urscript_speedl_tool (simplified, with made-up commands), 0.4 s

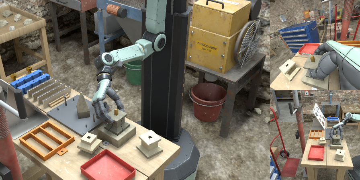R -86 916 1166, 55 68 -47, -65 0 -76, 54, tips 18 20 148, 31 97 150, 8 90 149, -14 49 75. Camera 1023, 0 56 83, 100 0 0

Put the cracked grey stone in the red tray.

speedl(in_tool([0.091, 0.002, -0.085, 0.00, 0.00, 0.00]), a=5)
rq_move(168)
set_thumb([0.003, 0.001, -0.001])
set_index([0.000, 0.000, 0.000])
set_middle([0.000, 0.000, 0.000])
set_ring([0.000, 0.002, -0.007])
